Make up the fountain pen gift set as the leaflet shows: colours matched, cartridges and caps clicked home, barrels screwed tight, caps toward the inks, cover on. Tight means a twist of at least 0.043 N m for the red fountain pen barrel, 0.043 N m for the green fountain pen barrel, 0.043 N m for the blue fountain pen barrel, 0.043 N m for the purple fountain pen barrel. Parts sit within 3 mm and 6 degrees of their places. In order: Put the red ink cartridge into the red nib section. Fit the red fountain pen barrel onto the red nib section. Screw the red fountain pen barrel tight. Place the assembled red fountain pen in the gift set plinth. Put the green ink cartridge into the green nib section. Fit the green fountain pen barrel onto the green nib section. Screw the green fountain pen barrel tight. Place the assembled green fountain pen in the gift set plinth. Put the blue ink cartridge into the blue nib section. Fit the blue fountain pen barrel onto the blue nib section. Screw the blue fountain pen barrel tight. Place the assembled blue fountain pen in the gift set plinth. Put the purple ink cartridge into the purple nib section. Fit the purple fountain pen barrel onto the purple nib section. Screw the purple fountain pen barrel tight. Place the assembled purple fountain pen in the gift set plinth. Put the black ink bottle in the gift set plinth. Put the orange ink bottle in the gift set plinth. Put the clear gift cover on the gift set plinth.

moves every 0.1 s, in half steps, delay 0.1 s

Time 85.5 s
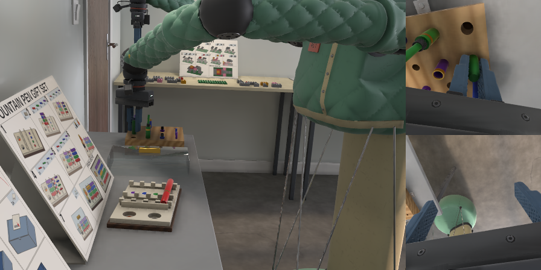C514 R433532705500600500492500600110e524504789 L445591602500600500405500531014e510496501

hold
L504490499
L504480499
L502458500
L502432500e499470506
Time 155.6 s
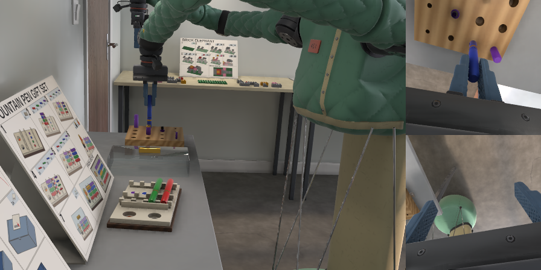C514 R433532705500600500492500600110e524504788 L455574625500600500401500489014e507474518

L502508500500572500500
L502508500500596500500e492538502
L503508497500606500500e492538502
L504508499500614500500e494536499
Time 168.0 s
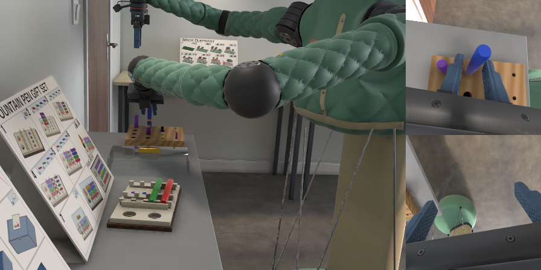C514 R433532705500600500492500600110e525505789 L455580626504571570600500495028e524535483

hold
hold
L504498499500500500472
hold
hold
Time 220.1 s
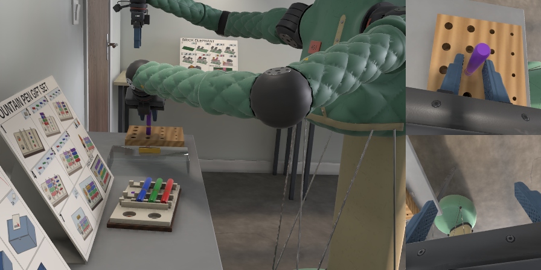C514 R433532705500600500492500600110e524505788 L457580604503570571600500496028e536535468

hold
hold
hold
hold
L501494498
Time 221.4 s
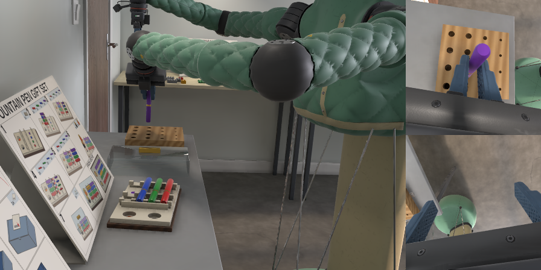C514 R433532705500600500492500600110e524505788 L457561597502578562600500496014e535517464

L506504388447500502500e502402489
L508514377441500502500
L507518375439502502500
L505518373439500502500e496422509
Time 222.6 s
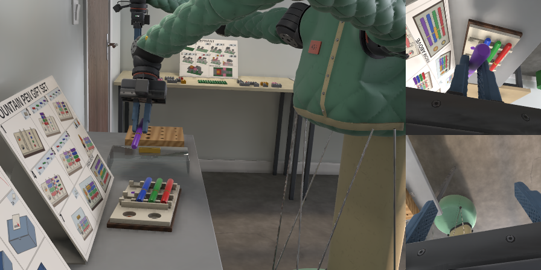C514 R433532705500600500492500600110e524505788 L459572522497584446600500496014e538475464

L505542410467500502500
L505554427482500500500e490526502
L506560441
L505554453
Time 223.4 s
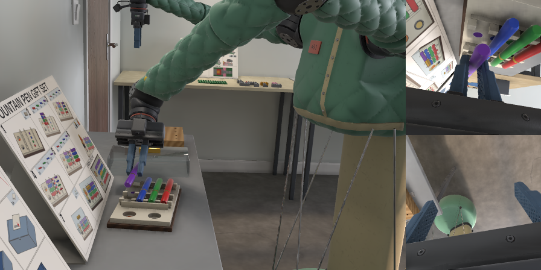C514 R433532705500600500492500600110e525505789 L460590497496571430600500495014e539481462

hold
hold
L501502498
L501508498
L501518498
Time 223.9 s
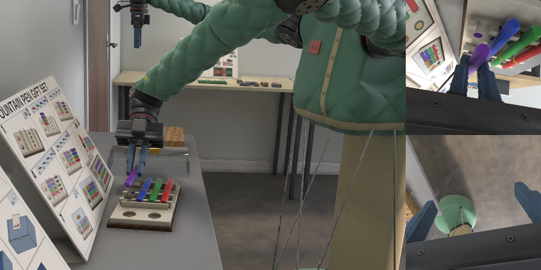C514 R433532705500600500492500600110e524505788 L460590497496571430600500495014e539482462

L502526500
L502528500
L502524500e483520514
L504516499
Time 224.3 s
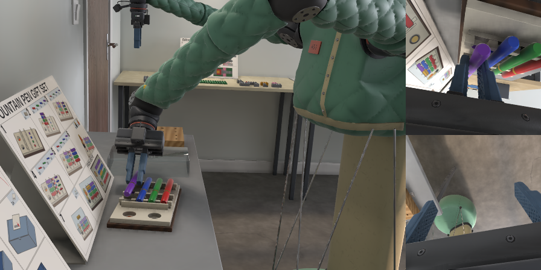C514 R433532705500600500492500600110e524505788 L460596497496571430600500495014e537486463

L504508499
hold
hold
hold
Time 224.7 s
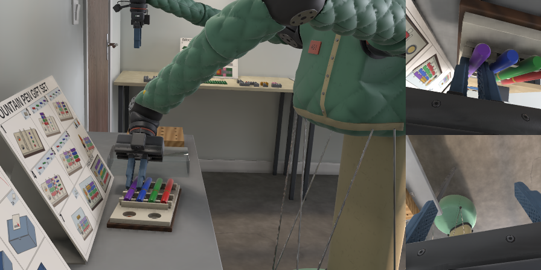C514 R433532705500600500492500600110e524505788 L460598497496571430600500495014e537486463

L502498500498500500510
L502498500498500500503
L502494500
L502488500
L504474499508500500500
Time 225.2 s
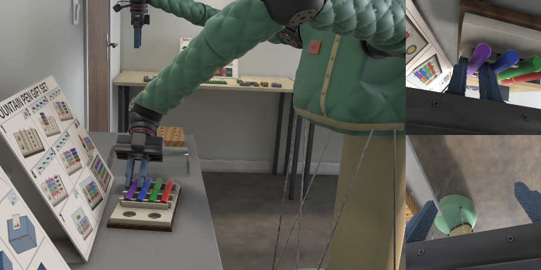C514 R433532705500600500492500600110e524505788 L460598497496570429600500495017e536486463

L504458499522500499500
L504444499545498498500
L502434501567498496500e589498423
L498434511576500498500e590508427
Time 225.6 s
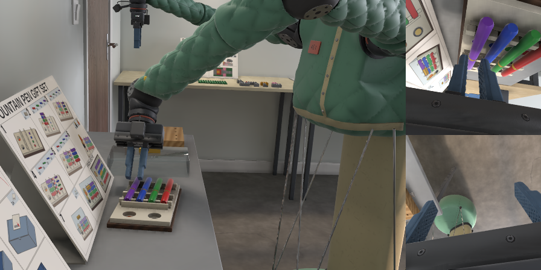C514 R433532705500600500492500600110e524505788 L460590498497582442600500495017e545483456

L490440529571500497500
L477458557553500498500
L461478585531500499500
L447490605516500500500e424518553
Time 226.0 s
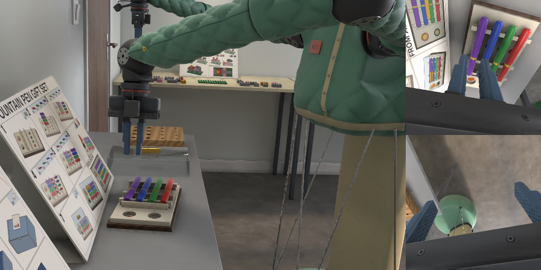C514 R434532705500600500492500600110e525505789 L456578507499599489600500495017e556487446

L440496609e411510568
L436496604504500501500e411512575
L436496604504500501500e410520581
L434496604504500501500e412522587
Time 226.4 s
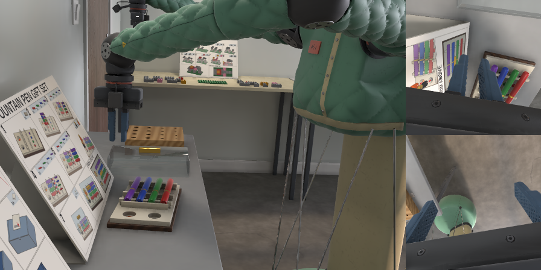C514 R433533705500600500492500600110e524505788 L444577527500600494600500496017e543487457

L433498600504500501500e413526593
L430498603504500501500e416528598
L428496602e422526603
L426498596502500501500e425528608
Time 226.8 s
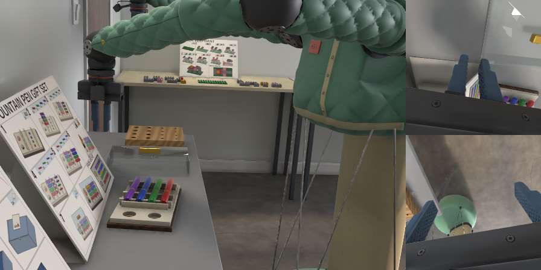C514 R433532705500600500492500600110e524505788 L429577549500600497600500496017e526491475

L427502589504500501500e430532611
L434512577e444536602
L449526562
L468532538
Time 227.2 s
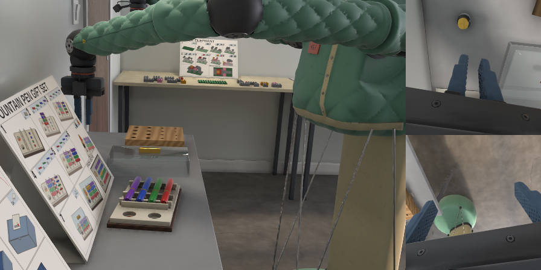C514 R433532705500600500492500600110e524505788 L411580571501600500600499496017e511497499

L484530520
L494516508
hold
hold
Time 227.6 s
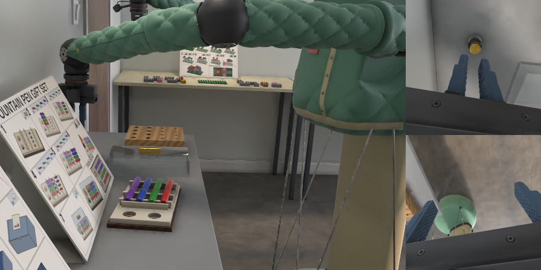C514 R433532705500600500492500600110e524505788 L407585576500600500600500496017e509501503

hold
L504500499500500500520
L504504501
L505514503
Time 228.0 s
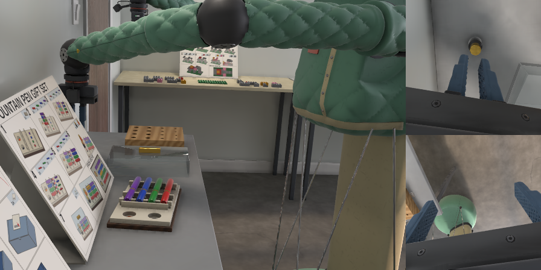C514 R433532705500600500492500600110e524505789 L408586576500600500600500496017e509501504

L505522503
L507530502e493528520
L504534501e490528525
L504536501e493532522
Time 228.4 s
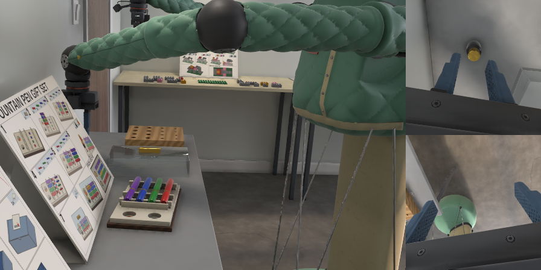C514 R433532705500600500492500600110e524506788 L408592577500600500600500496037e508505505

L504530499e494532520
L503522497e494524520
L502508500e496520517
Le493516520
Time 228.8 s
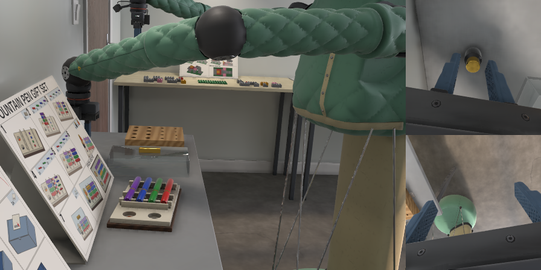C514 R433532705500600500492500600110e524505788 L408598576500600500600500496037e508507505

hold
hold
hold
L501496498500500502463
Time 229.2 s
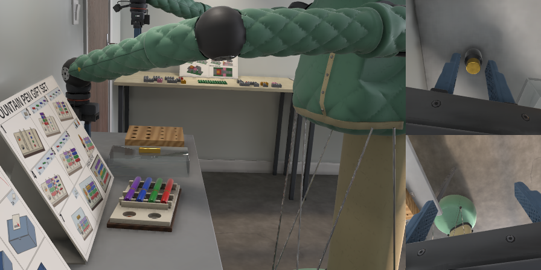C514 R433532705500600500492500600110e524505789 L408599577500600500600500496037e508508505

hold
L504496499
hold
hold
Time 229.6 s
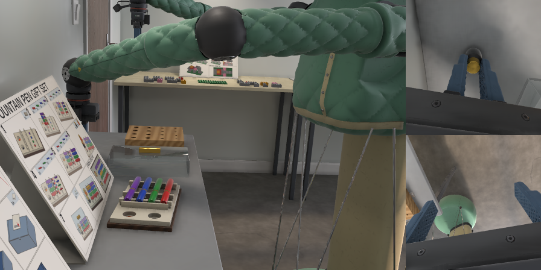C514 R433532705500600500492500600110e524505789 L408598577500600500600500496018e508507505

L502490500
L502478500
L504456499
L503436497
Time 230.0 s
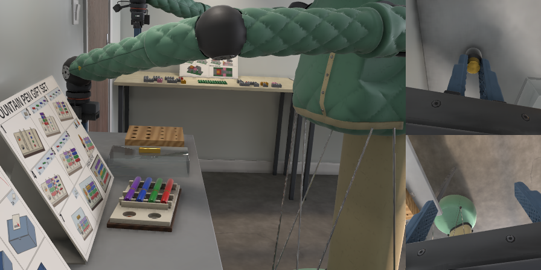C514 R433532705500600500492500600110e524505789 L408596577500600500600500496017e509505504

Re491496496 L504418493e497466505
L513418487e503462495
L530436464e512470472
L549456439e528478444
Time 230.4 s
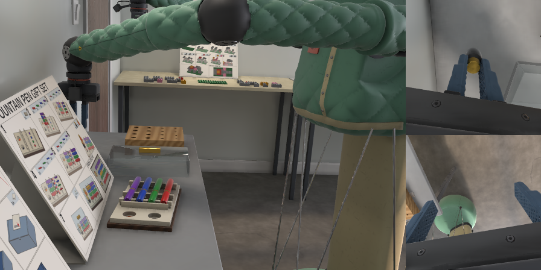C514 R433532705500600500492500600110e524505788 L409582575499600500600501496017e510498501

L566478414e541488422
L577492401e554496409
L581498400501500498500e557500412
L581498399e562498415
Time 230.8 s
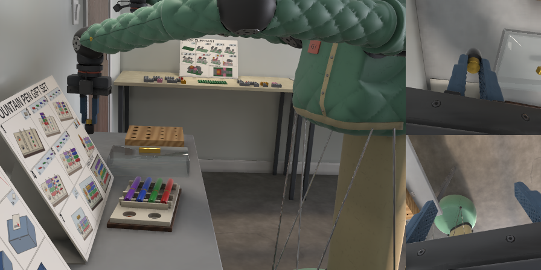C514 R433532705500600500492500600110e524505788 L424576556499600500600501496017e525491476

L577498399e563500421
L576498396e570500422
L573498390e573502425
L566500390e571504434
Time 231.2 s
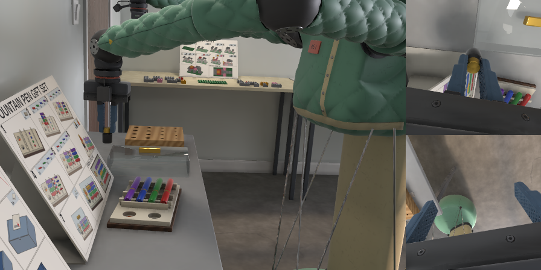C514 R433532705500600500492500600110e525505789 L440576534499600500600501496017e541489458

L563498386e572506438
L559498387e574508441
L559498387e574504447
L561498385e580506448
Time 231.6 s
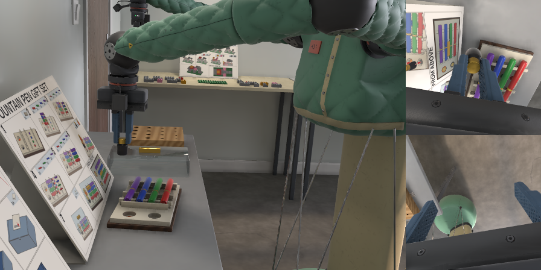C514 R433532705500600500492500600110e525505789 L453576510500600500600500496017e561489443

L559496387e574510456
L558496390e575506460
L556500392e574506464
L554504397e567512470
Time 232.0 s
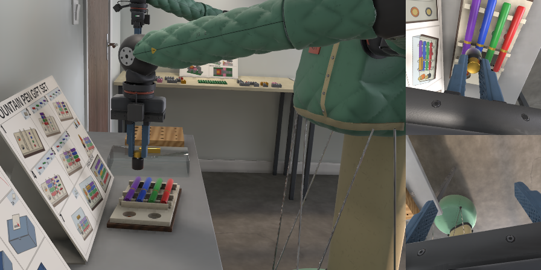C514 R433532705500600500492500600110e525505789 L466576485500600500600500496017e580490432

L546518415e552518477
L535530438e534518486
L522528464
L512520483
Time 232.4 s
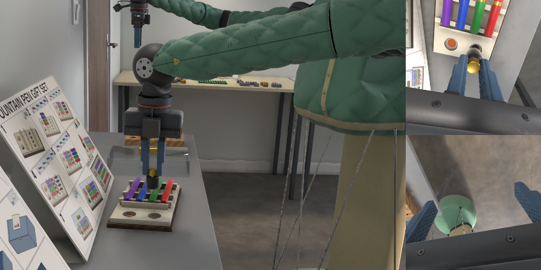C514 R433532705500600500492500600110e525505789 L474581469500600500600500496017e590493428

L505510495
hold
hold
hold
hold
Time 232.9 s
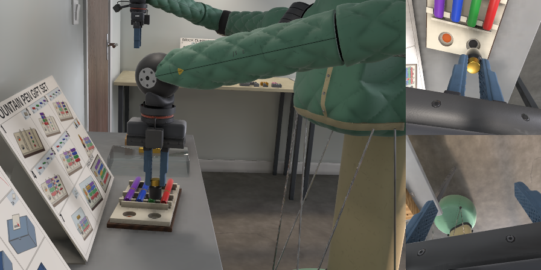C514 R433532705500600500492500600110e525505789 L475583468500600500600500496017e591493428

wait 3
L502502500
L502510500
L502522500
L502530500
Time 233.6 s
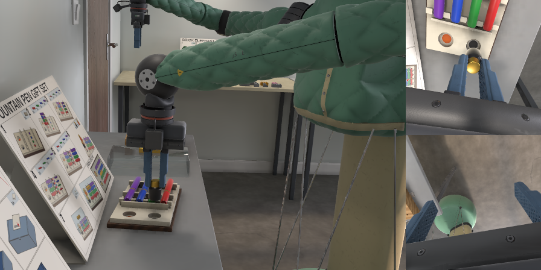C514 R433532705500600500492500600110e525505789 L475585468500600500600500496017e590495428

L504534499
L504530499e481512507
L504526499
L502518500
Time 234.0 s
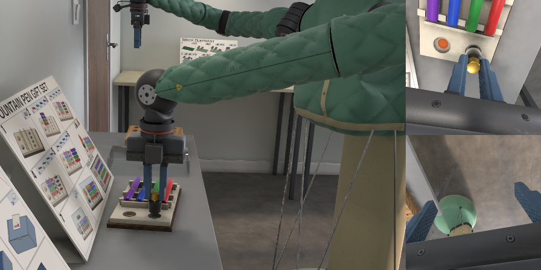C514 R433532705500600500492500600110e524506788 L475592468500600500600500496017e589497428

L502510500
L504508499
hold
hold
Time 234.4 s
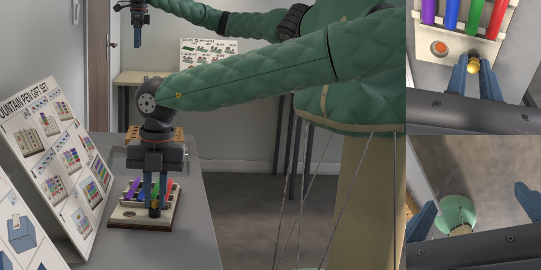C514 R433532705500600500492500600110e524506788 L475596468500600500600500496017e588498429

hold
L502496500500502500516
hold
hold
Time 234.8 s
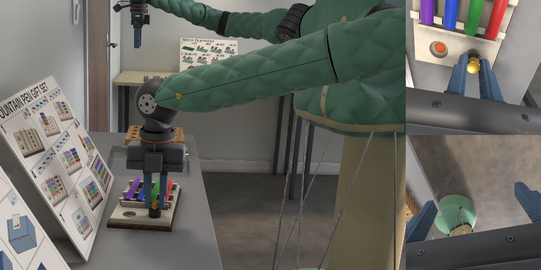C514 R433532705500600500492500600110e524506788 L475595468500600500600500495019e588498429

hold
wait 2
L502494500
L502484500
L502466500
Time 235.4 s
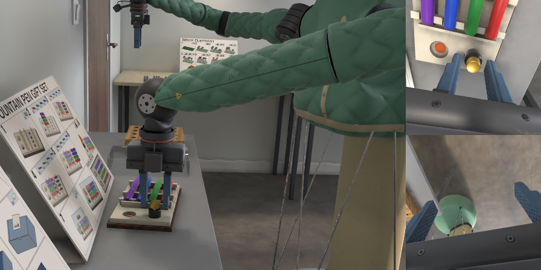C514 R433532705500600500492500600110e524506788 L475595468500600500600500495033e588498428

L502444500
L497434513
L486438536e468472514
L472458564
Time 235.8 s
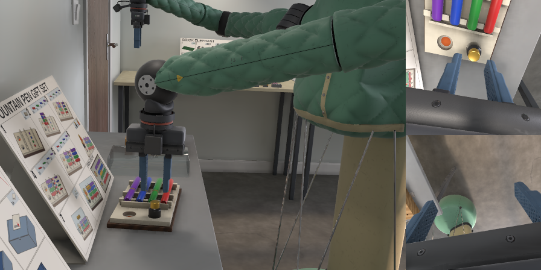C514 R433532705500600500492500600110e524506789 L474583470500600500600500495033e588493429

L458478590
L450494609e407500541
L449496613e401496548
L449494613e401500552
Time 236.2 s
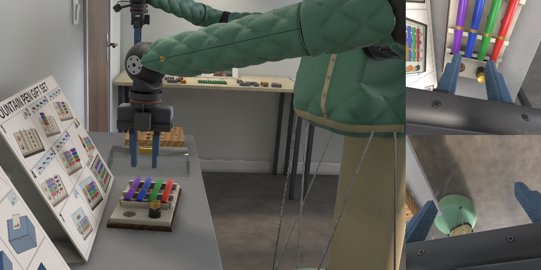C514 R433532705500600500492500600110e524506788 L464580490500600500600500495033e571491437

L451496612e404504556
L451498612e402508562
L449498615e401510569
L449496613e406510572
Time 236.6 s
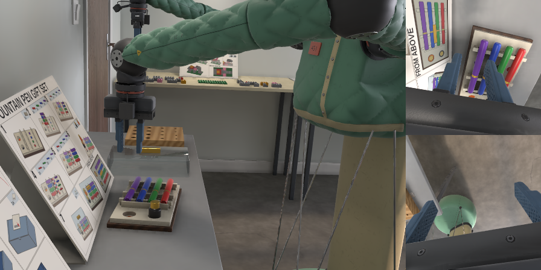C514 R433532705500600500492500600110e524506788 L453579515501600500600499495033e552490449

L449496613500500502500e407510578
L450496611e412508581
L451496612e414510586
L449496615e415514592
